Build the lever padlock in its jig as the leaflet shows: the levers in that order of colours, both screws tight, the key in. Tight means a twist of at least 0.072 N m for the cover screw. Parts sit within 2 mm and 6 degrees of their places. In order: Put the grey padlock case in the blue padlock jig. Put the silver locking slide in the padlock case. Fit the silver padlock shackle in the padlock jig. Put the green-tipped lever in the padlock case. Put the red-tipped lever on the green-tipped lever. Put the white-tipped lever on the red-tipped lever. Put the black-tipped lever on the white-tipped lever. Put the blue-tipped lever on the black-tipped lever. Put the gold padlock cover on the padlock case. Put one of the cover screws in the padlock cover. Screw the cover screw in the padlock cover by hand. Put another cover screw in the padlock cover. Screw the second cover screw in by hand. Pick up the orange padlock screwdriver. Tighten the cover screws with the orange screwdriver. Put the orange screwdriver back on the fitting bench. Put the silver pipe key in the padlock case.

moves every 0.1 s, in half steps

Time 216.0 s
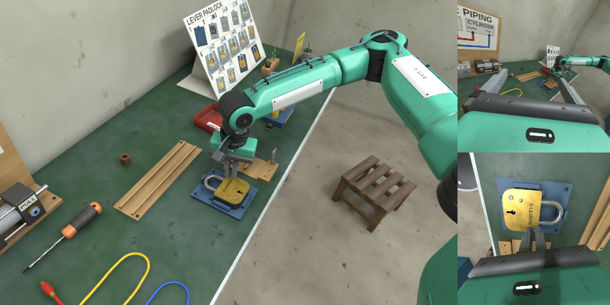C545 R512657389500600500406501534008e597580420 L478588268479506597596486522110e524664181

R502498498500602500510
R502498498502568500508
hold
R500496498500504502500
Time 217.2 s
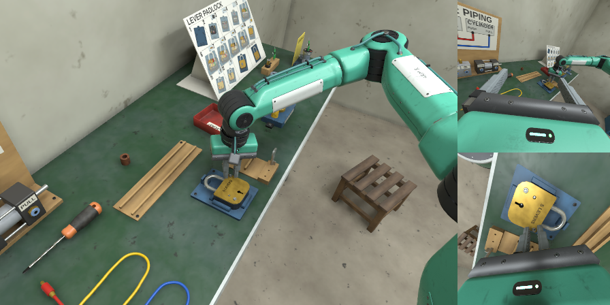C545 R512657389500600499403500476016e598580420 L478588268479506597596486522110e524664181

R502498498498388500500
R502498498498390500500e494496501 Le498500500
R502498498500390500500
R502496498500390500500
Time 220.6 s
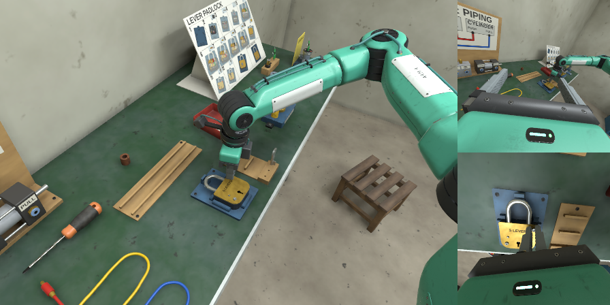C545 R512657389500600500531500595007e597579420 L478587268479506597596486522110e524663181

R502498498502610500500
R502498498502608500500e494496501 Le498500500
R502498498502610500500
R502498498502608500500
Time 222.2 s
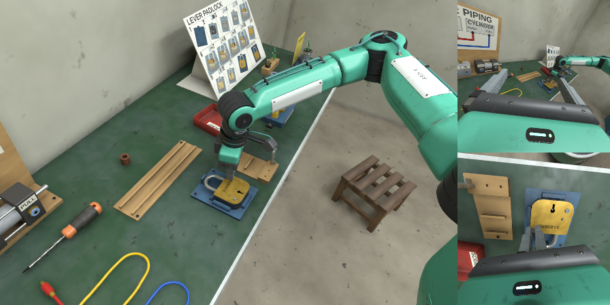C545 R512657389501600499466499406007e597580420 L478588268479506597596486522110e524664181

R502498498502608500500
R502498498502610500500
R502498498502610500500e498498500
R502498498502610500500 Le499502506
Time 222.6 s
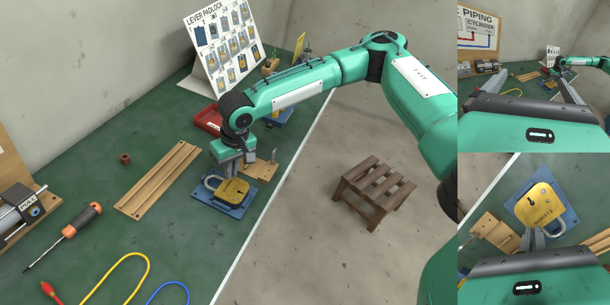C545 R512657389501600499410500457007e598580420 L478588268479506597596486522110e524663181

R502498498502610500500e496498502
R502498498502608500500
R502498498502610500500
R502498498502610500500
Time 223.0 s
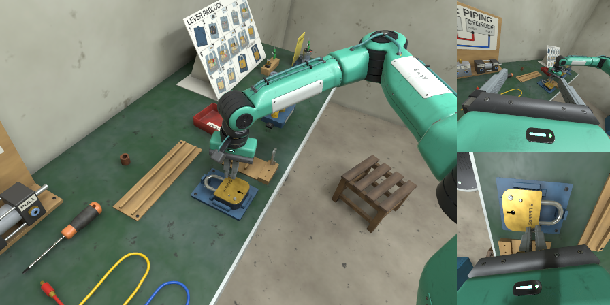C545 R512657389500600499406501534007e597580420 L478588268479506597596486522110e524664181

R502498498500604500510e496498502
R502498498500568500508
hold
hold
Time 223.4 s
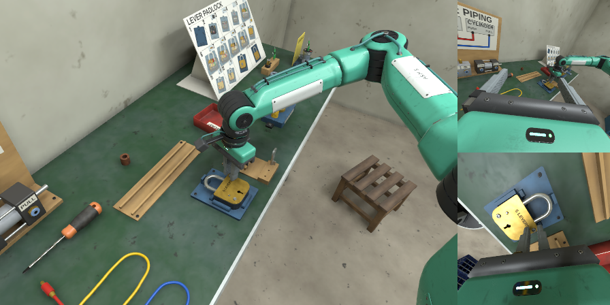C545 R512657389500600499434501575015e598580420 L478588268479506597596486522110e524664181

R502498498500492500500
R502496498500456500500
R502496500500416502500
R500498498500394502500
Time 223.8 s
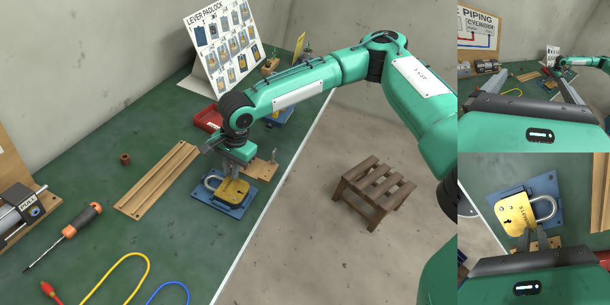C545 R512657389500600499414501551015e598580420 L478588268479506597596486522110e524664181

R500498498500392500500
R502498498500390500500e492496501
R502498498498390500500
R502496498498388500500
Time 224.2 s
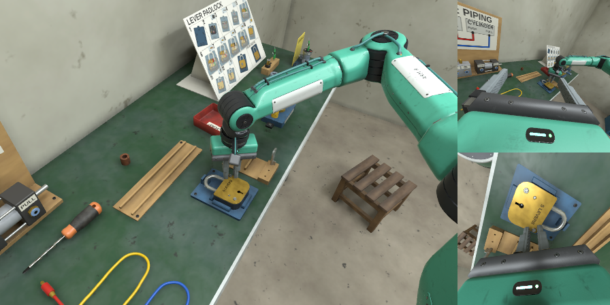C545 R512657389500600499403500475015e598580420 L478588268479506597596486522110e524664181

R502496498500392500500
R502498498500390500500e494496501
R502498498500392500500 Le496502502
R502498498498392500500e494498503
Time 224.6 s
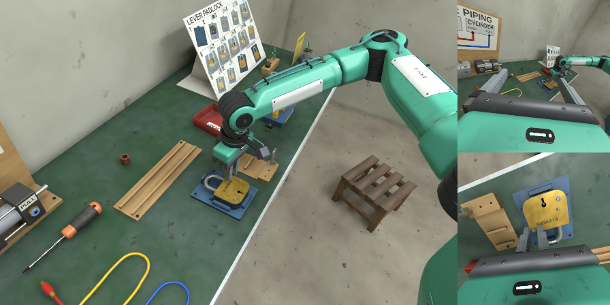C545 R512657389500600499449500414015e597580420 L478588268479506597596486522110e524664181

R502498498498390500500
R500496500500388500500
R502498498500388500500
R502498498500390500500e492496501
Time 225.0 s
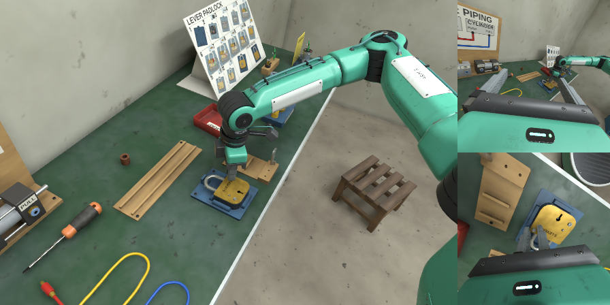C545 R512657389501600499526499404015e597580420 L478588268479506597596486522110e524664181

R500498498500392500500
R500496498500390500500
R502498498498390500500
R502498498498390500500
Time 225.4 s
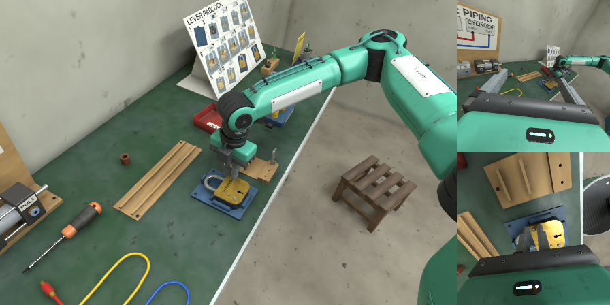C545 R512657389501600500587499450015e597580420 L478588268479506597596486522110e524664181

R502498498498390500500e498494500 Le498500500
R502498498500390500500
R500496498500390502500
R502496498498392500500
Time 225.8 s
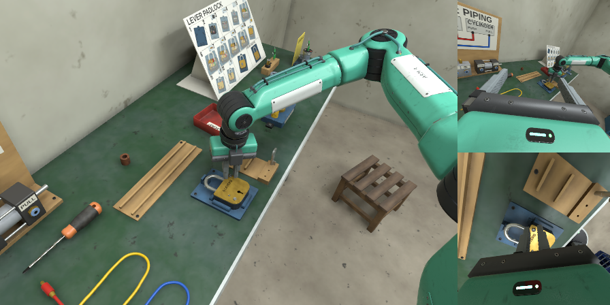C545 R512657389501600500596499528015e597579420 L478588268479506597596486522110e524664181

R502496498498392500500
R502498498500392500500e496496500 Le498500500
R502498498500390502500
R500498498498390500500
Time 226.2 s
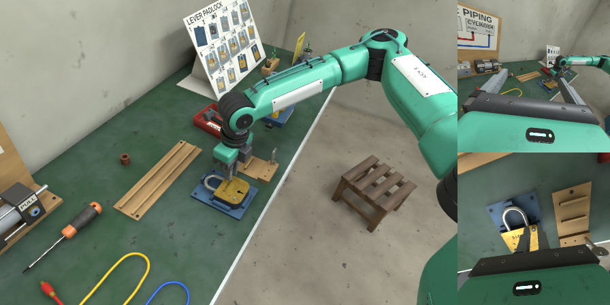C545 R512657389500600500548500588015e597579420 L478588268479506597596486522110e524664181

R502498498498398500500
R502498498500434500500
hold
R502498498500496500500
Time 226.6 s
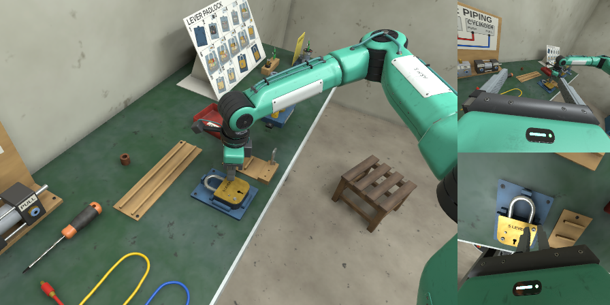C545 R512657389500600500501500600015e597580420 L478588268479506597596486522110e524664181

hold
R500498498500500500484
hold
hold
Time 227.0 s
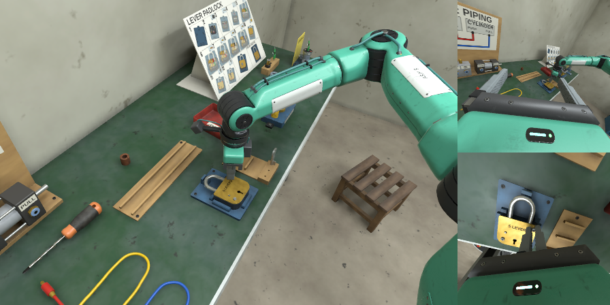C545 R512657389501600500501500600007e597580420 L478588268479506597596486522110e524664181

hold
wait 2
R502498498500544502500
R502498498502588502500e498494500 Le498500500
R502498498502610500500
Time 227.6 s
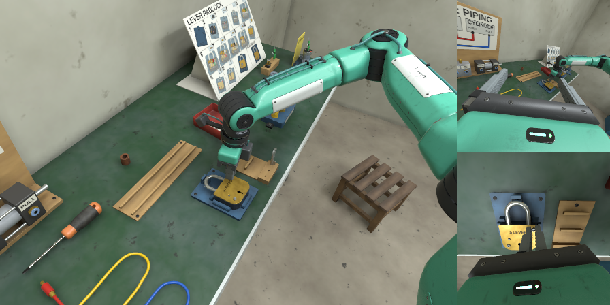C545 R512657389500600500539500592007e597579420 L478588268479506597596486522110e524664181

R502498498502610500500
R502498498500610500500
R502498498500608500500
R502498498502610500500e492498501
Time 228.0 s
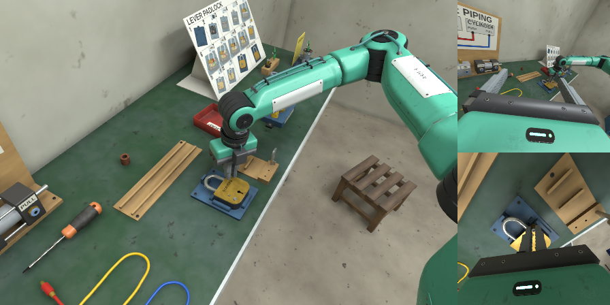C545 R512657389500600500593500536007e597580420 L478588268479506597596486522110e524664181

R502498498502610500500
R502498498502610500500
R502498498500610500500
R502498498500610500500e494498501 Le498500500
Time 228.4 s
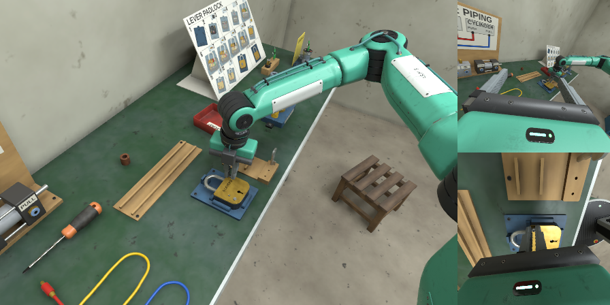C545 R512657389500600500591500459007e597580420 L478588268479506597596486522110e524663181

R502498498500612500500
R502498498502608498500
R502498498502610498500
R502498498502608500500
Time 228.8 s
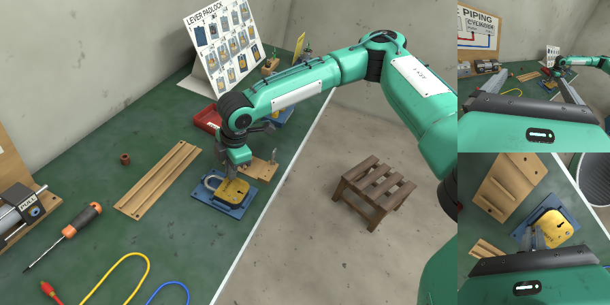C545 R512657389501600500534499406007e597580420 L478588268479506597596486522110e524663181

R502498498500610502500e498496500 Le498500500
R502498498500610500500
R502498498502610500500
R502498498502610500500
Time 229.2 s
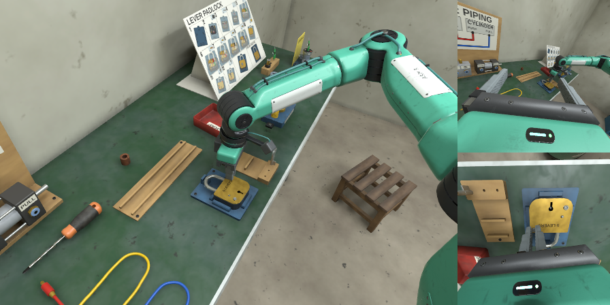C545 R512657389501600500457500410007e597580420 L478588268479506597596486522110e524664181

R502498498502610500500
R502498498500608500500
R502498498500610500500e496496500 Le498500500
R502498498502612500500
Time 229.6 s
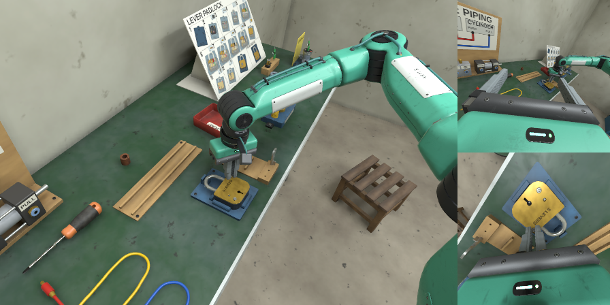C545 R512657389500600499406500466007e598580420 L478588268479506597596486522110e524664181

R502498498502608500500
R502498498502610500500
R502498498502610500500
R502498498502610500500e494498501
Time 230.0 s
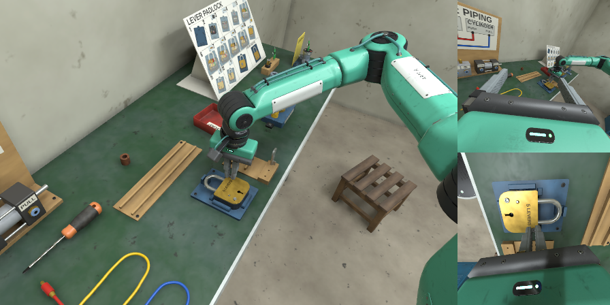C545 R512657389500600499410501543007e598581420 L478588268479506597596486522110e524664181

R502498498502602500510
R500496498500566500508
R500496498500524500500
R502498498
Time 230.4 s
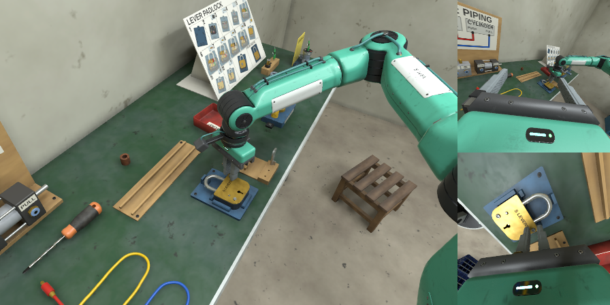C545 R512657389500600499434501575015e597580420 L478588268479506597596486522110e524663181

R502498498500492502500
R502498498500456502500
R502498498500416500500
R502498498500394500500
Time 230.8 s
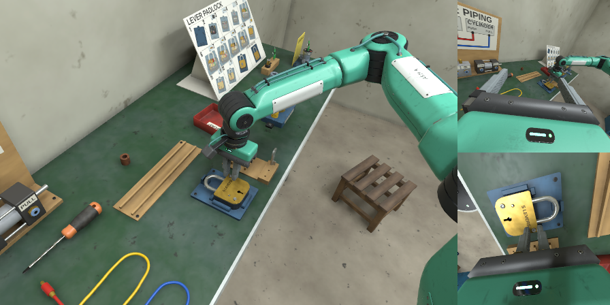C545 R512657389500600499410500543015e598581420 L478588268479506597596486522110e524663181

R500496498500390500500e492496501
R502496498498392500500 Le497504506
R502496498498390500500e494496503
R502500500500390500500
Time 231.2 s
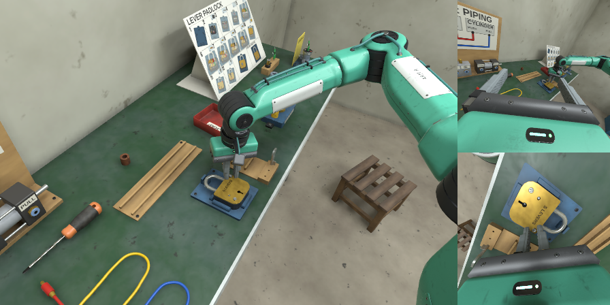C545 R512657389500600499406500466015e598580420 L478588268479506597596486522110e524664181

R500496498500392500500
R502498498500390500500
R502498498498390500500e494498503
R502498498498392500500
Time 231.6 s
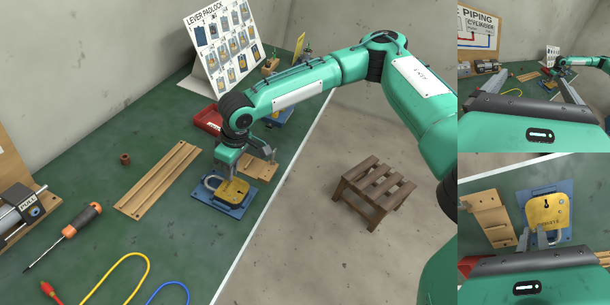C545 R512657389501600499458499409015e597580420 L478588268479506597596486522110e524664181

R500496498500390500500
R502498498500390500500
R502498498500392500500e494496501
R502498498498392500500
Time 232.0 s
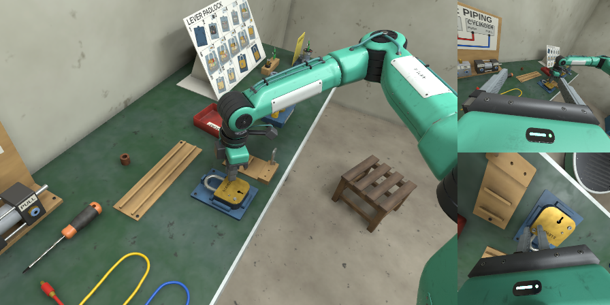C545 R512657389501600500535499406015e597580420 L478587268479506597596486522110e524664181

R500496498498390500500
R502498498500390500500
R502496498500390502500e496496500 Le496500500
R502498498498392500500
